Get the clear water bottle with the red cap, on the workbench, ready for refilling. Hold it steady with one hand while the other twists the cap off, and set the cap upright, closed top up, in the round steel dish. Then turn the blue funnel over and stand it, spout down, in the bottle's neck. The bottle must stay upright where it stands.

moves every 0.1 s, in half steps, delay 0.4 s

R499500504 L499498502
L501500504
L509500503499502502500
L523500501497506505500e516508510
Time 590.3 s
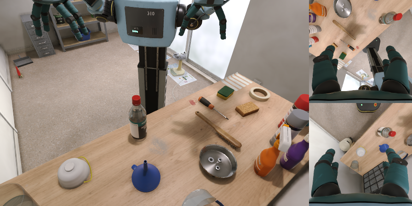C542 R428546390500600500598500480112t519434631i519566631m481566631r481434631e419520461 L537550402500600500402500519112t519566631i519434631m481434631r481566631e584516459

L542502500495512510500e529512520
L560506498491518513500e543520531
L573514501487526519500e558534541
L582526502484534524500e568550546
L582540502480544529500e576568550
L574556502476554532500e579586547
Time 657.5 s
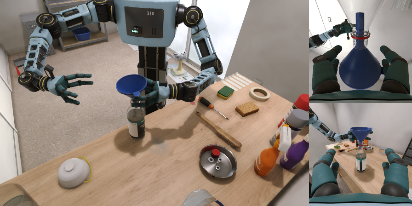C542 R427605396599504486485501401112t519436631i519564631m481564631r481436631e373572474 L479602388402489485515500401095t519556632i519445632m481434631r481566631e575619460

L501510502m500507500r500494500
L502510501
hold
L502504501
hold
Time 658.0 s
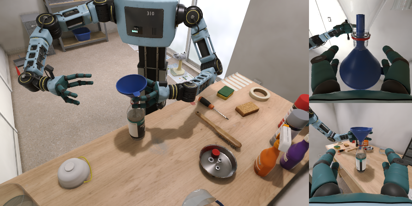C542 R427605396599504486486501401112t519436631i519564631m481564631r481436631e373572474 L479603388402489485515501401100t519558631i519442631m481440631r481560631e575620460

hold
hold
L527500506t500502500i500498500m500498500r500502500
L554504511
L584508516i500498500m500498500
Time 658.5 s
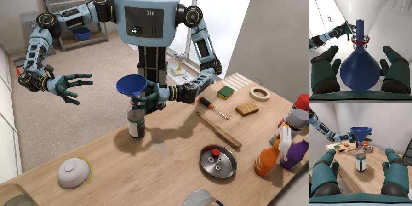C542 R427605396599504486486501401112t519436631i519564631m481564631r481436631e373572474 L479605388402489485515500401100t519558631i519442631m481442631r481558631e574620460

L602510519e543494545
L609510521
L606510520
L588508515
L564504512
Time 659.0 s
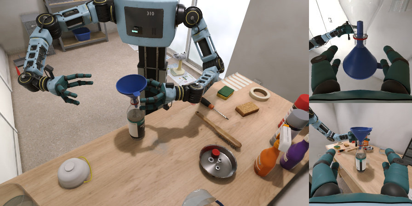C542 R427605396599504486486501401112t519436631i519564631m481564631r481436631e373572474 L492606390402490485515501401104t519560631i519440631m481440631r481560631e580619465

L538502507
hold
L507500504
hold
hold
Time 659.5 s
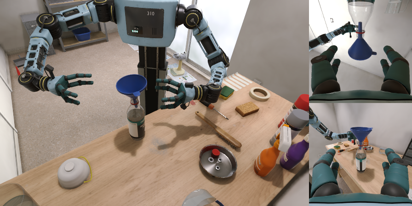C542 R427605396599504486485501401112t519436631i519564631m481564631r481436631e373572474 L507607392402489485515501401104t519560631i519440631m481440631r481560631e587617473

hold
hold
hold
hold
hold
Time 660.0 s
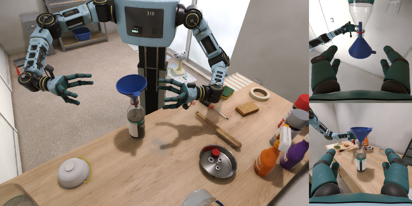C542 R427605396599504486486501401112t519436631i519564631m481564631r481436631e373572474 L507607392402489485515501401104t519560631i519440631m481440631r481560631e587617473

hold
hold
hold
hold
hold
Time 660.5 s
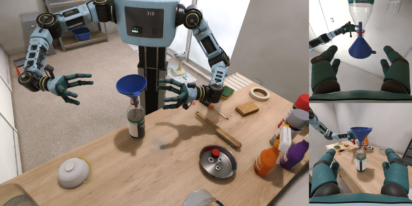C542 R427605396599504486486501401112t519436631i519564631m481564631r481436631e373572474 L507607392402489485515501401104t519560631i519440631m481440631r481560631e587617473

done
